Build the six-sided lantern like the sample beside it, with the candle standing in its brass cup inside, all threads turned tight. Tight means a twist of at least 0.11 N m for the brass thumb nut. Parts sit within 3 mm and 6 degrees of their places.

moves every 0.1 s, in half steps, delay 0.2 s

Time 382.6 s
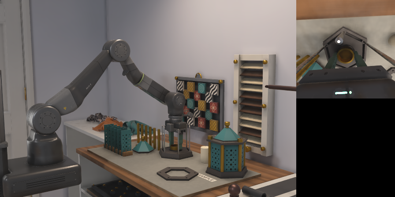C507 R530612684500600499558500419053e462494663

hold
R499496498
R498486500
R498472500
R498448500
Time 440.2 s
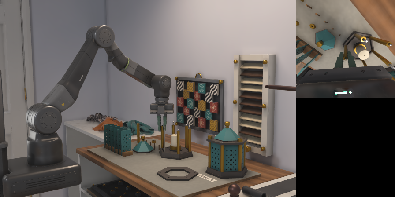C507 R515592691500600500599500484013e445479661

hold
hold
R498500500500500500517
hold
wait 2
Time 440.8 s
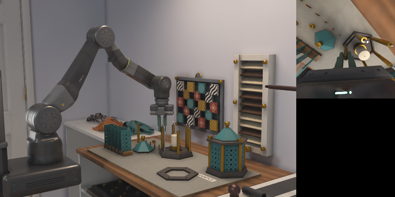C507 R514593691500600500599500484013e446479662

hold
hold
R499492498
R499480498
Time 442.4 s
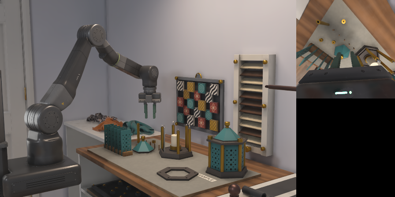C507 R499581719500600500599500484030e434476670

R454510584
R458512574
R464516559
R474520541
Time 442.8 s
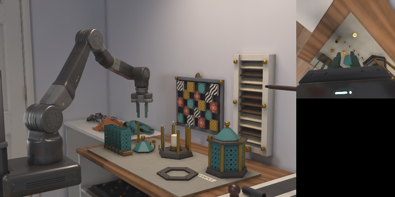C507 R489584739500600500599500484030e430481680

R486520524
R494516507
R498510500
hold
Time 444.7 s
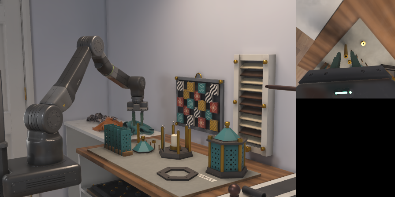C507 R483597747500600500599500484030e430488689

hold
hold
R499498498500502500477
hold
hold
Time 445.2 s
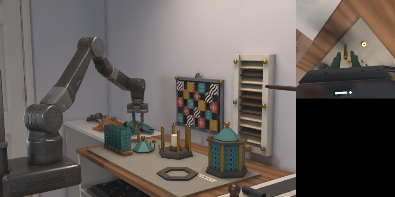C507 R484599747500600500599500484030e431489690

hold
hold
hold
hold
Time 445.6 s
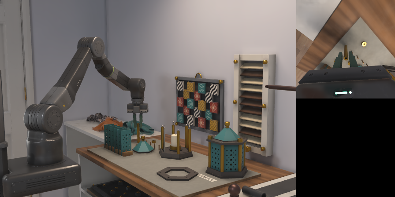C507 R483599747500600500599500483014e431489690

hold
R501492496
R500480498
R499464498
R499450498
R503446486
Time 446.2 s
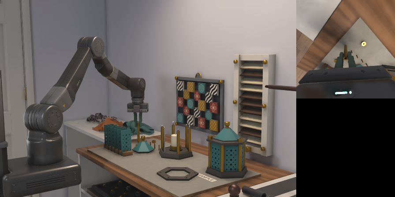C507 R484597747500600500599500483013e430489690

R514450468
R523452446
R531452427
R536452416
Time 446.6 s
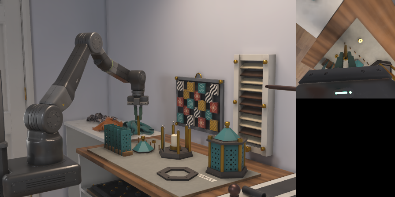C507 R485587744500600500599500483013e429484685

R537454412
R537454412
R537456412
R537458410
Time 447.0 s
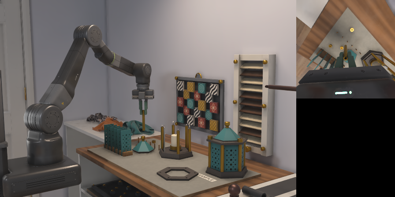C507 R492577727500600500599500483013e430476673

R537458410
R537460410
R537460412
R537460412
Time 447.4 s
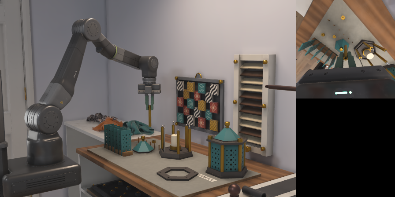C507 R501567708500600500599500483013e430470661

R539462413
R536466416
R532472423
R525480436
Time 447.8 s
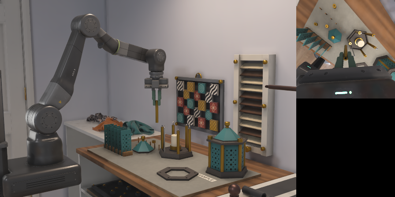C507 R509559688500600500599500483013e431467651

R519494453
R510504474
R502512490
R499510498
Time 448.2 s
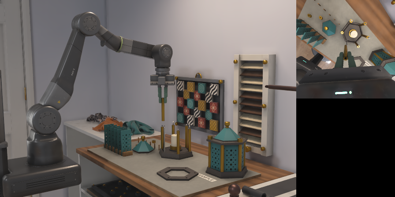C507 R515555674500600500599500483013e433466646

hold
hold
hold
hold
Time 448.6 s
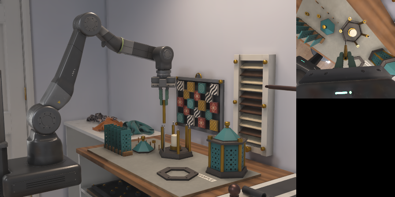C507 R516558673500600500599500483013e434466646

hold
R498500501
hold
hold
R496498499
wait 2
R498506500
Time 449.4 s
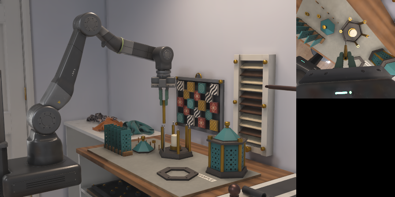C507 R516558673500600500599500483013e433466646

R498516500
R498524500
R498524500
R498520500
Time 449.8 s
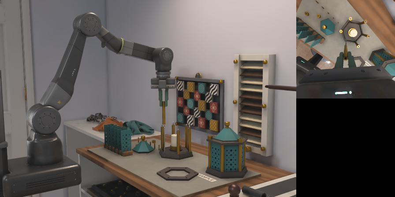C507 R516560673500600500599500483013e434467646

R498514500
R498508500
hold
hold
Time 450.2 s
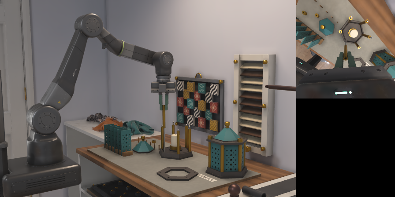C507 R516564673500600500599500483013e435467647

R498500500
R498492500
R498486500
R497482497
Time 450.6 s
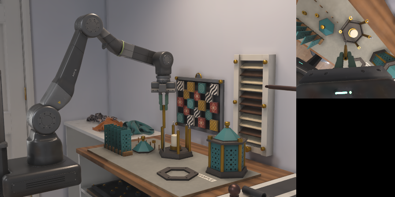C507 R516564673500600500599500483013e435468647

hold
hold
R498498500
hold
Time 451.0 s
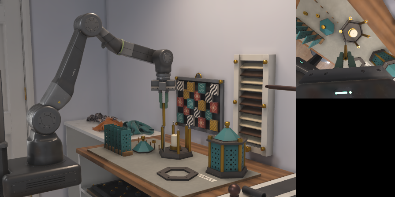C507 R516561673500600500599500483013e434467646

hold
R498506500
R498514500
R498516500
R498512500
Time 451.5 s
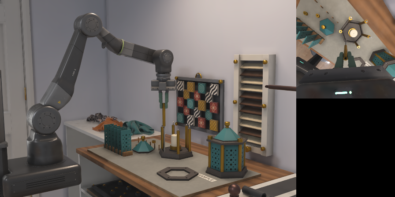C507 R516562673500600500599500483013e435467647

hold
hold
R498498500
R498490500
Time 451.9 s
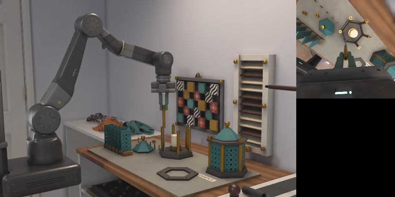C507 R516564673500600500599500483013e435468647

R498484500
R497484497
hold
R498496500
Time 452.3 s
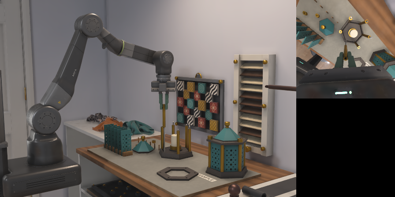C507 R516562673500600500599500483013e435467647

hold
hold
R498506500
R498514500
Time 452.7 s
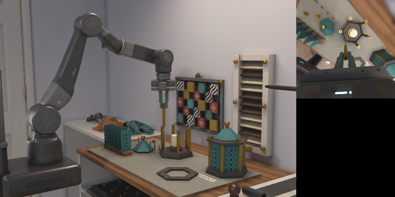C507 R516561673500600500599500483013e435467647

R498516500
R498512500
hold
hold
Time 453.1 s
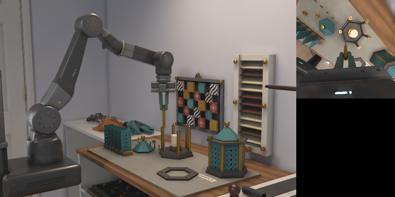C507 R516564673500600500599500483013e435468647

R499498498
R499490498
R498484500
R498484500
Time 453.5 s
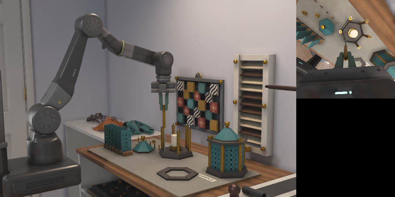C507 R516564673500600500599500483013e435468647

R498490500
hold
hold
R498506500
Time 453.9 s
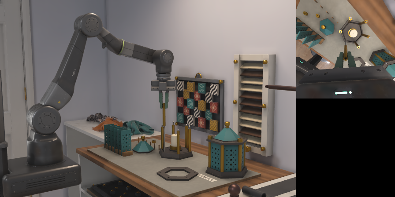C507 R516561673500600500599500483013e435467647

R499514498
R499516498
R498512500
hold
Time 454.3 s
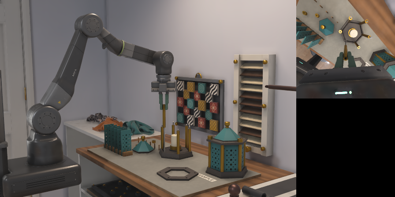C507 R516563673500600500599500483013e435467647

hold
hold
R498512500
R498528500
R498552500
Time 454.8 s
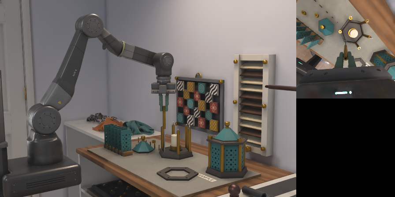C507 R516565673500600500599500483013e436468647

R496572499
R498580500
R498574500
R498562500
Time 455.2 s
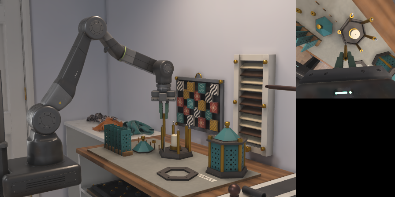C507 R516576673500600500599500483013e440470649

R496548499
R498530500
R498518500
hold
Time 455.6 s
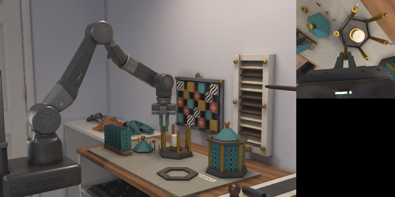C507 R516590673500600500599500483013e446475653

R498500500
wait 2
R498500500500500500510
R498500500500500500509
R498498500
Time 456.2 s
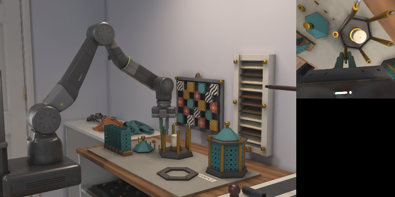C507 R516593673500600500599500483013e447476653

hold
R498492500
R498480500
R499462498
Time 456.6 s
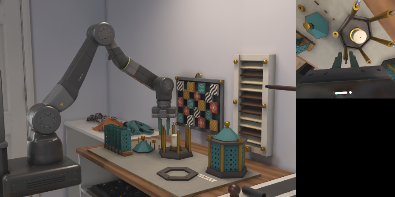C507 R516593673500600500599500483023e447476653

R499444498
R494440501500502500500
R485448503500506500500
R463464508500518500500
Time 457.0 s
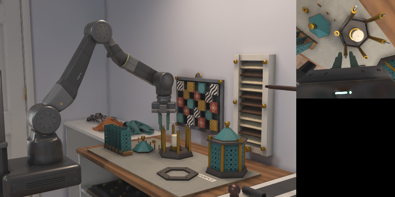C507 R516585673500600500599500483022e443473651

R435480516500532500500
R413492521500544500500
R402498522500550500500
R400504524500552500500
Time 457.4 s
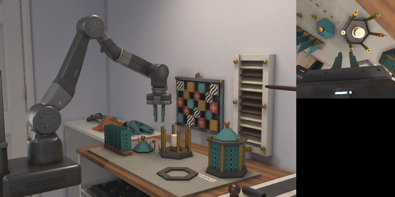C507 R508577675500600500595500470022e435468649

R400508526502552500500
R404512523502550500500
R413514519500544500500
R431516515500536502500
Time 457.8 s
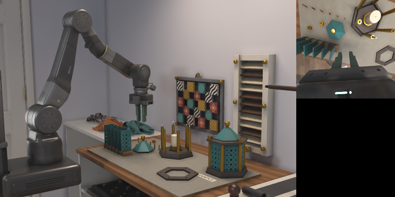C507 R487578681501600500577500436022e422462648

R452520511501526502500
R474522506502514500500
R489520502
R498512500
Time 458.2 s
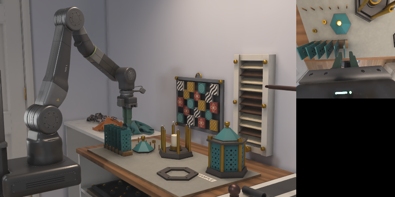C507 R472582685500600500556500417022e415460648

R499506498
R499500498
hold
hold
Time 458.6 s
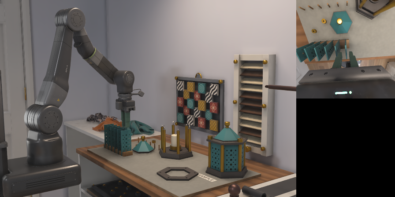C507 R470585685500600500555500416022e415461649

hold
hold
R500500498
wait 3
R499510498
R499524498500502500500
R499536498
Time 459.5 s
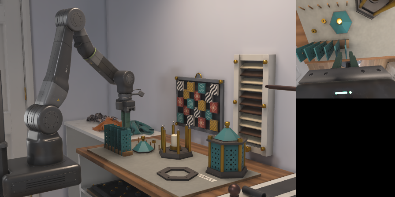C507 R470586685500600501555500416022e415461649

R499540498
R500530498
R500518500
R498508500
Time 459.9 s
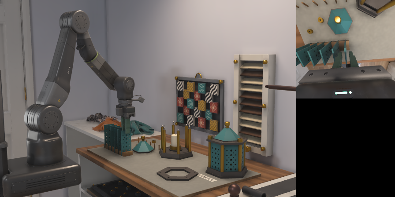C507 R470593685500600500554500416022e419463653

hold
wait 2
R499498498500500500478
hold
hold
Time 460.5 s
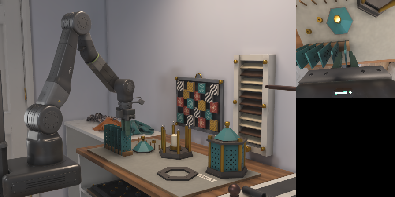C507 R470595685500600500554500416022e421464655

hold
hold
hold
R500492500
R500480500
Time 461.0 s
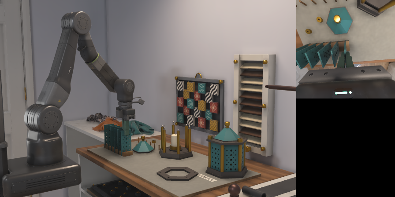C507 R470595685500600500554500416004e421464655

R500458498
R500432498
R511412498500494500500
R527406498500488500500
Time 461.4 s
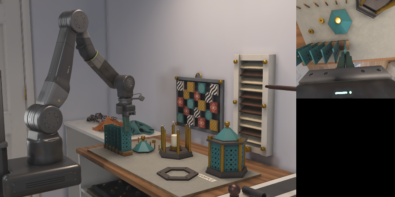C507 R471589685500600500554500416004e418463652

R548412499500480500500
R567422501500474500500
R582436503498468500500
R590448500498464500500
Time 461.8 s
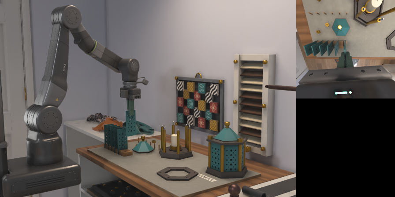C507 R478569685500600501563500423004e413459644

R595456499500462500500
R597464500500462500500
R598470500500460498500
R600476501500458498500
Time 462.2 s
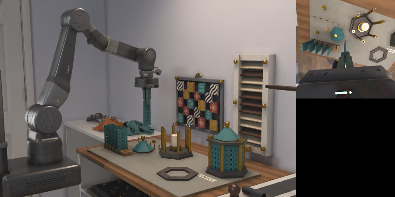C507 R499558685499600500582501443004e421462646

R600480501500458500500
R602486501500458500500
R600490501500460498500
R598494500500460498500
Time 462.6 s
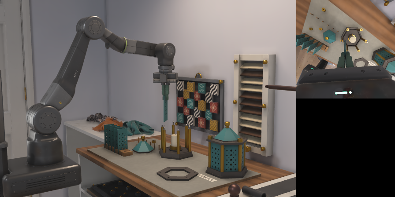C507 R522553685499600500596501472004e436469652

R590500500500462498500
R578506502500468498500
R557516501500476498500
R533530501500486498500
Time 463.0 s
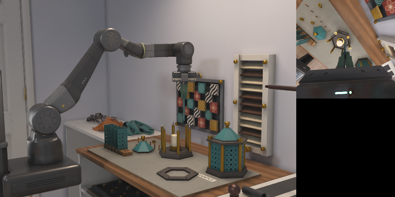C507 R543553685500600500600500501004e454482656

R513552499500494500500
R502578499
R500592500
R498588500
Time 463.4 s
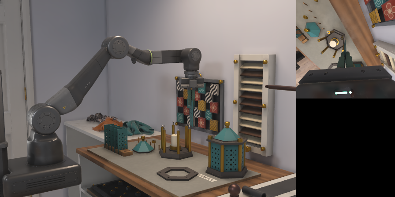C507 R550562686500600500599500510004e462490658

R496574499
R496560499
R498542500
R498526500
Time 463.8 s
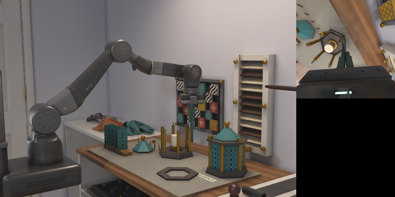C507 R550581686499600500599501510004e465494660

R498512500
hold
R498498500
hold
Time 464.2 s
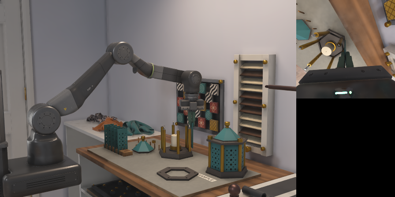C507 R550586686500600500599500510004e466496661

hold
hold
hold
R496498501
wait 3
R496498499
R492500498
R488502497
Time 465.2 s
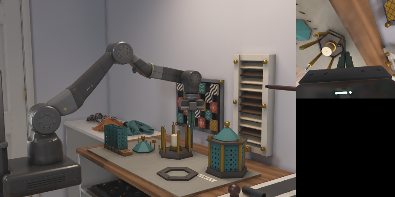C507 R550586686500600500599500510004e466496661

R486502497
R488502497
R488504497
R488504497
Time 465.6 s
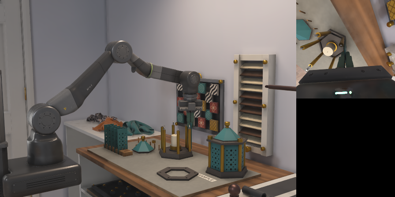C507 R548587685500600500600500510004e465495661

R490502498
R492504498
R496508499
R498510500
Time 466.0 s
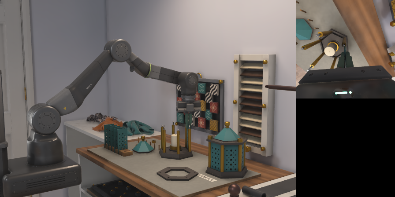C507 R546588685500600500600500510004e464494660

R498510500
R498508500
R498508500
R498508500
